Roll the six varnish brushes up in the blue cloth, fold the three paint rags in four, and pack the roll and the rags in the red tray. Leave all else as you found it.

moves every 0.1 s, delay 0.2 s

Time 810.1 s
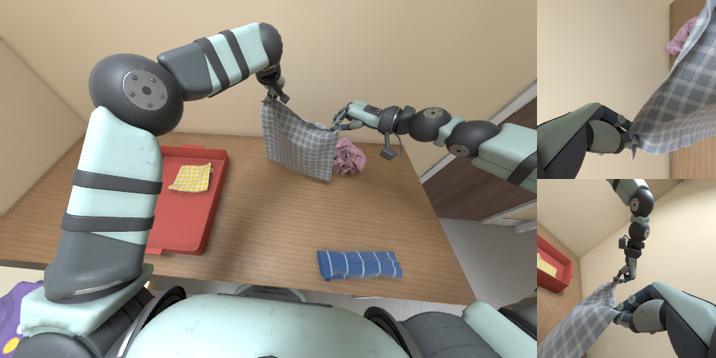C555 R548583352456582537437443553000t513536605i523540605m506540604r492536547e614541260 L501582385469593522442500418000t515463604i524457606m504465604r492464547e461529298 E505555

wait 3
R500501498500500501500 L497501499
R501502497 L495504500
R502503496 L495505501
R502503496 L495504501
R502503496 L495504500
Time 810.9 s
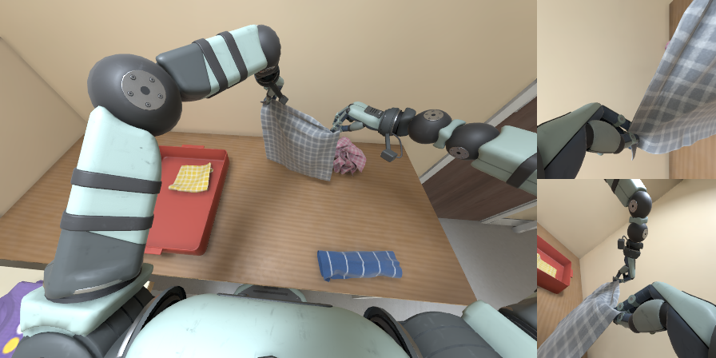C555 R549584352456582537438442553000t513536605i523540605m506540604r492536547e614542259 L500583386469593522442500418000t515463604i524457606m504465604r492464547e460529299 E505555

R502503497 L495504500
L496502500500499499500
R500501498
hold
hold
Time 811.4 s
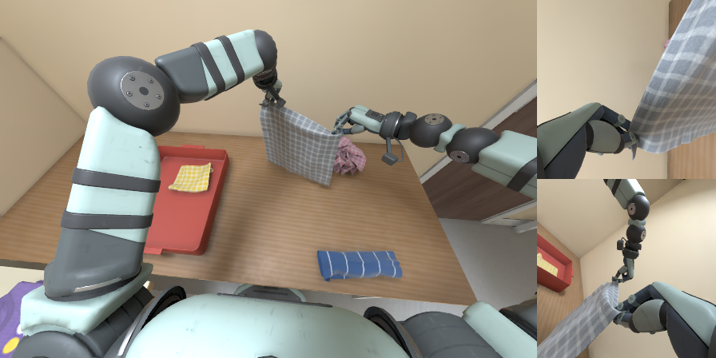C555 R550585351456582537438442553000t514536605i523541605m506540604r492536547e615543259 L499585386470593521442500418000t515463604i524457606m504465604r492464547e459530300 E505555

hold
hold
hold
hold
hold
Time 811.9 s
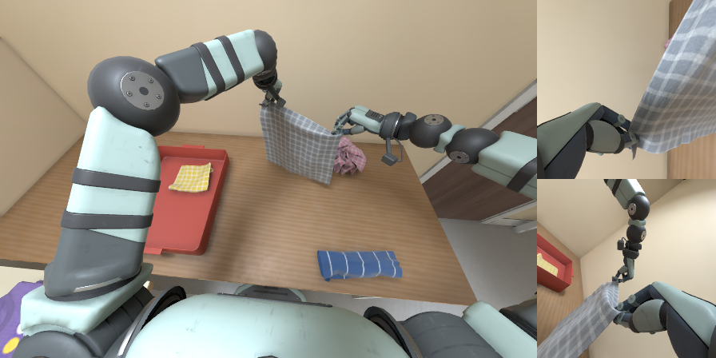C555 R550585351456582537438442553000t514536605i523541605m506540604r492536547e615543258 L499585386470593521442500418000t515463604i524457606m504465604r492464547e459530300 E505555

hold
hold
hold
R495506495 L495506494501500500500
R490512491500501499500 L494512488
R486513488 L491511484501500500500
